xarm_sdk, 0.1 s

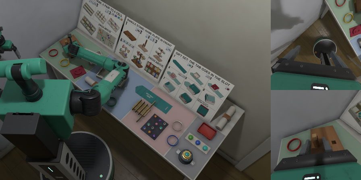R 739 55 61, 70 51 -50, 59 -81 0, 44. L 419 300 296, 0 0 -100, 0 -100 0, 110. Base. Camera -542 -501 1456, 53 2 -85, 2 -100 -1
right.set_servo_cartesian([739.0, 55.1, 61.4, -180.0, -60.2, 36.4])
right.set_gripper_position(338)
left.set_servo_cartesian([419.4, 300.2, 296.5, 179.9, 0.1, 0.0])
left.set_gripper_position(850)
base.move(0.0, 0.0, 0.0)

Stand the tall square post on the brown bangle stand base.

right.set_servo_cartesian([732.1, 49.8, 68.2, -180.0, -60.2, 36.4])
left.set_servo_cartesian([419.3, 300.2, 296.5, 180.0, 0.0, 0.0])
